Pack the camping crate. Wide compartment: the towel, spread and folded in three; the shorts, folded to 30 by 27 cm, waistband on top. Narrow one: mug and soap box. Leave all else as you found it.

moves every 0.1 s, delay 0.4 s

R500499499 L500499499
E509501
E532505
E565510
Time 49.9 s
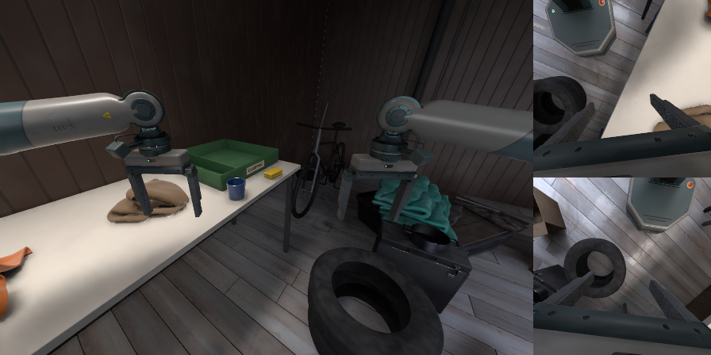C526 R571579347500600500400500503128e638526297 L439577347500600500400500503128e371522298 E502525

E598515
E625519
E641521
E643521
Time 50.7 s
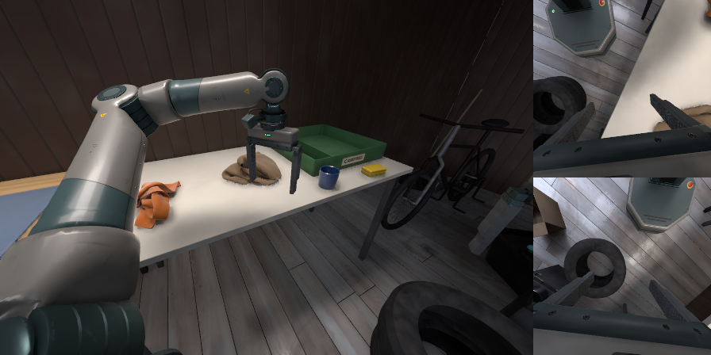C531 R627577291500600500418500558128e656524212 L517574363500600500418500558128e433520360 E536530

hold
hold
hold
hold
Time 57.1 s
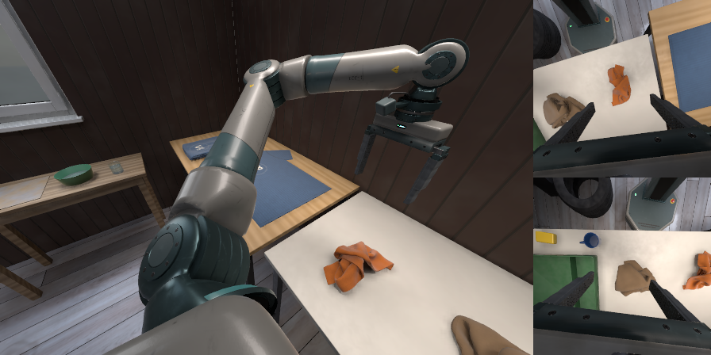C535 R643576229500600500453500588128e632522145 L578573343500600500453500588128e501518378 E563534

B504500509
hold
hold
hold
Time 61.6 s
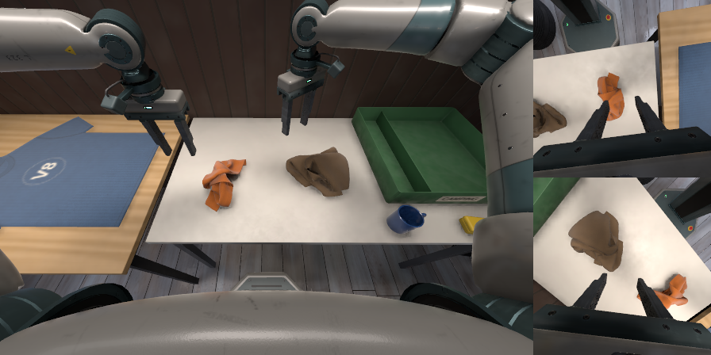C555 R526597366501600499421500438070e603527332 L442596336500600500400500498060e366522299 E500554

R459529512501480500500e456520511 L508531487e504513509
R460529512501481501500e455520510 L508531486
R461529512500481501500 L509530487
R463528511501482501500 L508529487
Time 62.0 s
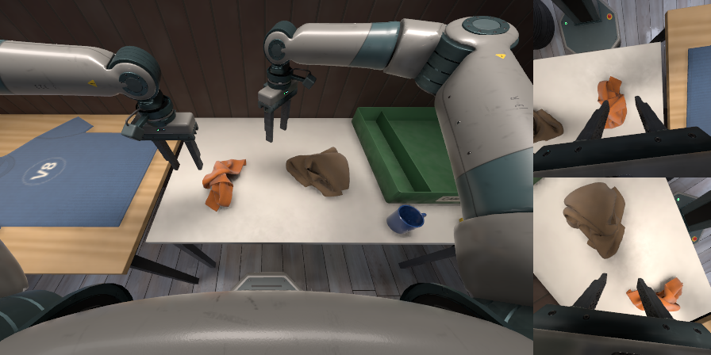C555 R510609371501600500440500420070e590534338 L445609332500600500400500498060e366527302 E500554

R465526510501483501500 L508527489
R468522509501485500500 L507524490
R472520508501487500500 L506522490
R476517507501488500500 L505518491
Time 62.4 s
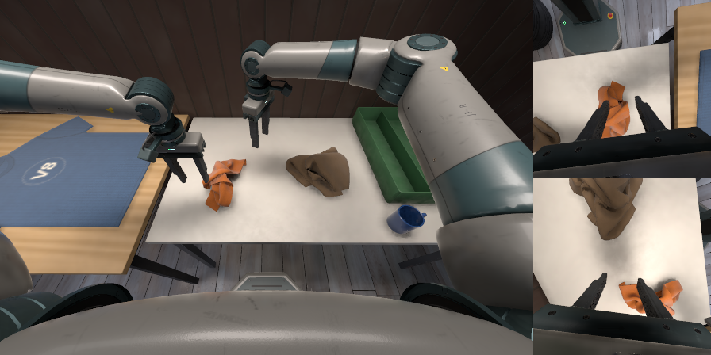C555 R496619375500600499461499408070e575541341 L447620328500600500400500498060e368531305 E500554

R480515506501490501500 L505515492
R487509504 L504509495
hold
hold
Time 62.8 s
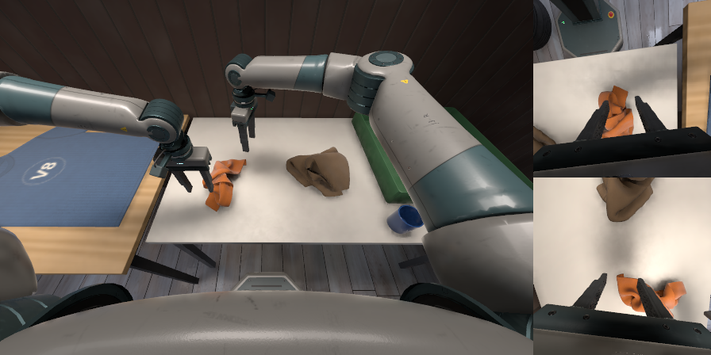C555 R485627379501600499478500402070e561548342 L449628324500600500400500498060e370537308 E500554

hold
L501499499
hold
R501498498 L501499499
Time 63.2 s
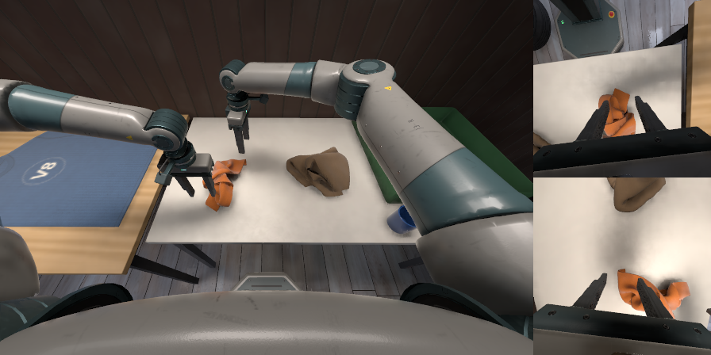C555 R480631380500600500485500401070e555552341 L450632323500600500400500498060e371540309 E500554

hold
R502498498500499500500
hold
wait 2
R500506499500500500486
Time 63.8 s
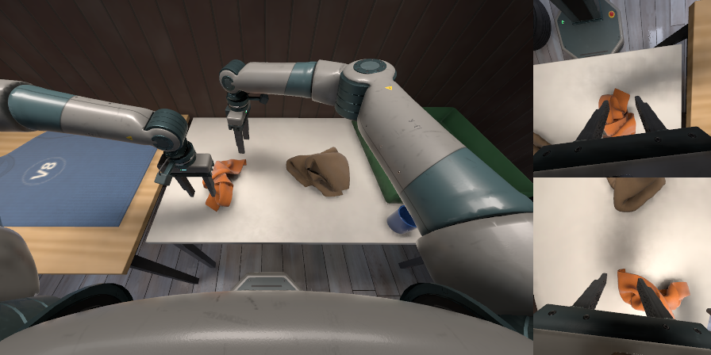C555 R480631380500600500485500401070e555551341 L450632323500600500400500498060e371540309 E500554

R499515498500499500500e495509499
R498524498500498500500e492514499
R498529498500497500500e490517499
R497532499500497500500
R497534498501496500500
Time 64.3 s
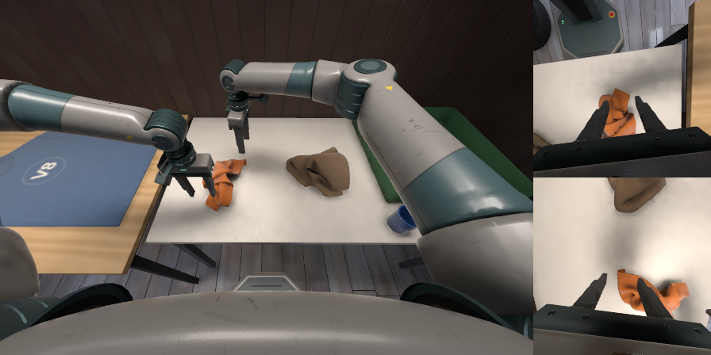C555 R480631380500600500486500401066e555552341 L450632323500600500400500498060e371540309 E500554

R497535498
R498533498501497500500
R498529499500497501500
R498524498500497501500
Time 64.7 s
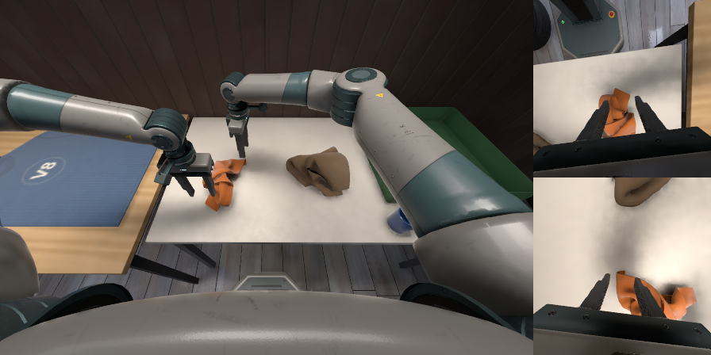C555 R479640380500600499489499401056e553556341 L450631323500600500400500498060e371540309 E500554

R500515499
hold
hold
hold
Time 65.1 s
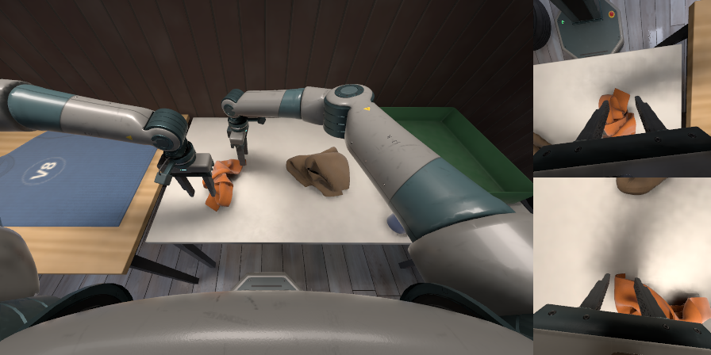C555 R478652379500600500492500400056e551564340 L450632323500600500400500498060e371540309 E500554

hold
R501501499
R500503499
R500505499
R501506499
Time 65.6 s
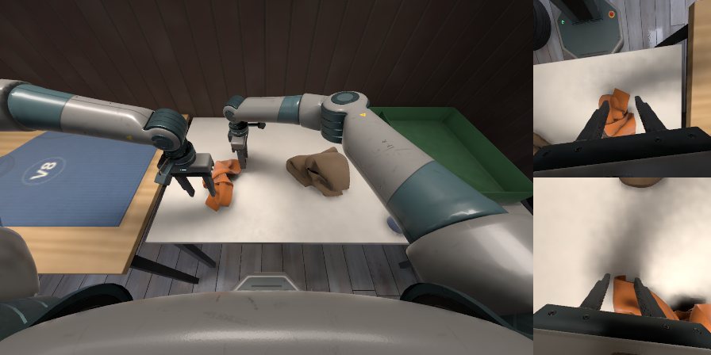C555 R478656379500600500494500400056e550567339 L450632323500600500400500498060e371540309 E500554

R501506499
R501506498
R501507498
R501499499
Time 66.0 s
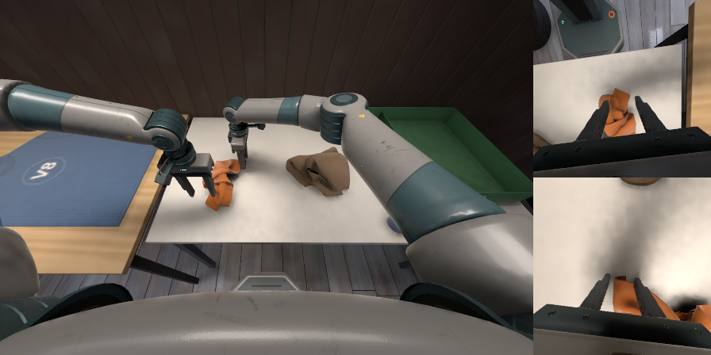C555 R477658380500600500494500400056e550568339 L450632323500600500400500498060e371540309 E500554

hold
hold
hold
hold
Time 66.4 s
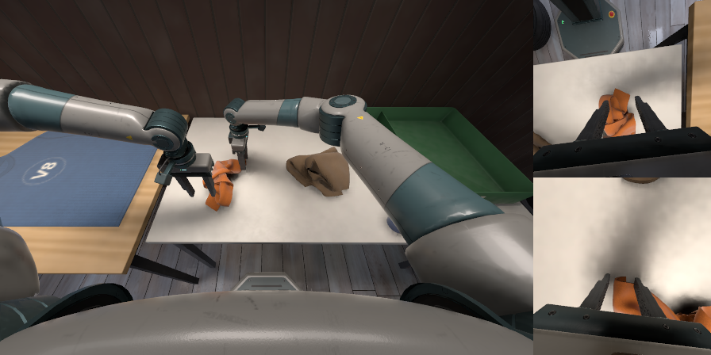C555 R477659380499600500494500400056e549569339 L450632323500600500400500498060e371540309 E500554

hold
R501499499501500500460
R501499498500500500460
R501499499500500500460
R501500499500500500491
